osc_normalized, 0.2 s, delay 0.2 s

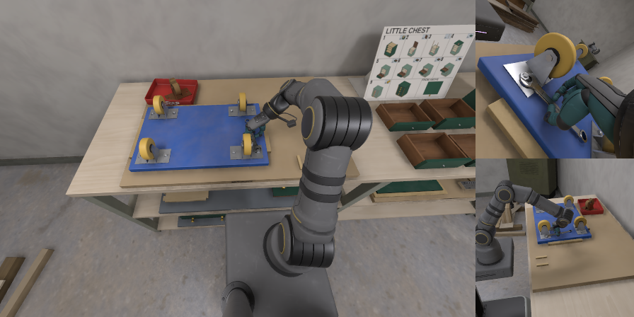R 444 75 51, -3 10 -99, -21 97 11, 4, tips 14 27 91, 15 48 92, 5 38 53. Base. Camera 9 155 593, 54 -3 -84, -5 -100 0

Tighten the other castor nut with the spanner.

[-0.020, -0.007, -0.001, 0.000, 0.000, 0.000, 1.00, 0.008, -0.002, -0.001, 0.002, 0.002, -0.006, 0.000, 0.000, 0.000, 0.000, 0.000, 0.000]
